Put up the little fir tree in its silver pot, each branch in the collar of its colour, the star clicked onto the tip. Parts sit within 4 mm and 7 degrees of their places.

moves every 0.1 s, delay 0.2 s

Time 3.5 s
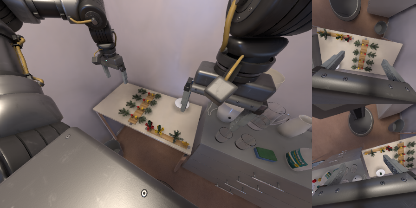C547 R531557289500600500413500549110e586480256 L448583371500600500413500549110e398505335

R500482499e501480502 L500482500e499480501
R500486500e501483504 L500486499e499482502
R500491500e501488503 L500491499e500488501
R500495500 L500495500
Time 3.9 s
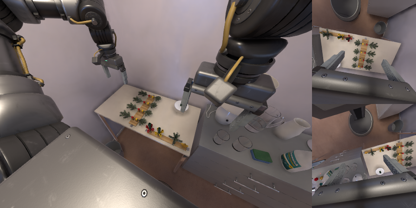C547 R531557289500600500413500549110e587480256 L448584371500600500413500549110e398506335

hold
hold
hold
hold
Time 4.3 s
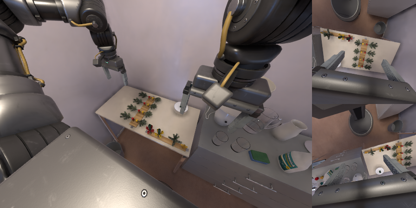C547 R531559289500600500413500549110e587481257 L448585370500600500413500549110e398506336

hold
B500500506
B500500518
B500500534
L497500500 B500500549
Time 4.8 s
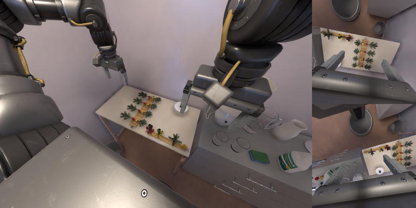C547 R531559289500600500413500549110e586481257 L448585371500600500413500549110e398506336

B500500561
L496500499 B500500569
R498499500 B500500572
B500500573
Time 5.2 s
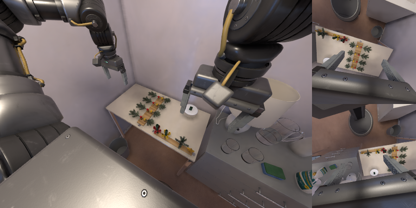C547 R531559289500600500413500549110e586481257 L447585371500600500413500549110e397506335

R501500499 L501499499 B500500570
B500500564
B500500556
B500500544
